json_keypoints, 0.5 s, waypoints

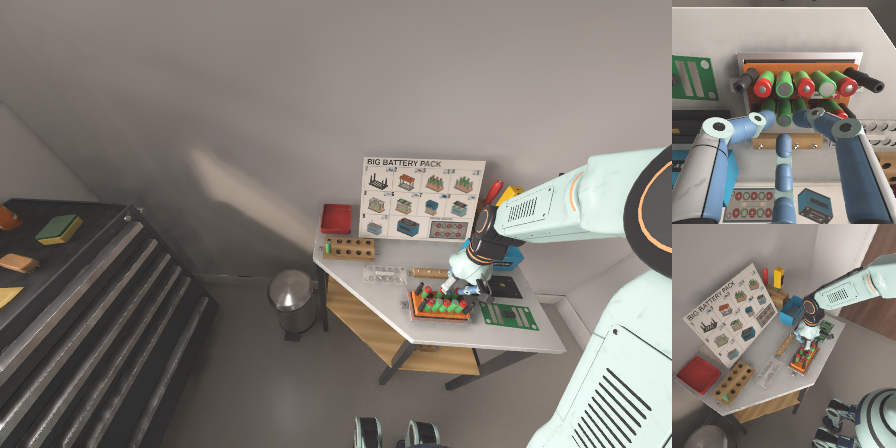R 388 -95 99, 0 1 -100, 50 87 0, 22, tips 0 -19 146, 16 10 146, -17 10 146. Base. Camera 54 215 682, 69 5 -72, 7 -100 0
{"arm": {"points": [387.9, -95.4, 218.7, 377.3, -113.1, 98.7, 398.4, -76.5, 98.8], "thumb": [0.0, -18.8, 146.1], "index": [16.5, 9.5, 146.4], "middle": [-17.0, 9.6, 146.1]}, "base": [0.0, 0.0, 0.000]}

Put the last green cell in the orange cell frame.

{"arm": {"points": [449.3, 47.6, 257.1, 437.7, 28.3, 137.0, 460.7, 68.1, 137.2], "thumb": [0.0, -21.1, 146.1], "index": [18.5, 10.5, 146.4], "middle": [-17.5, 10.0, 146.2]}}
